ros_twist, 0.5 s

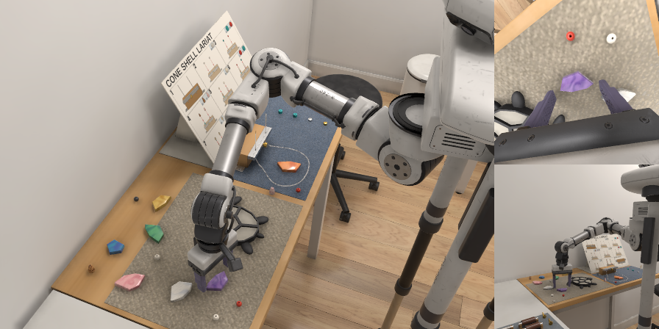R 606 215 33, 0 1 -100, 41 91 1, 76. Base. Camera 351 832 1040, 20 -69 -70, -96 -28 0

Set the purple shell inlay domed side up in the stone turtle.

twist: {linear: {x: -0.002, y: 0.001, z: -0.025}, angular: {x: -0.02, y: -0.01, z: 0.02}}
gripper: {position: 0.076}
cmd_vel: {linear: {x: 0.000, y: 0.000}, angular: {z: 0.000}}
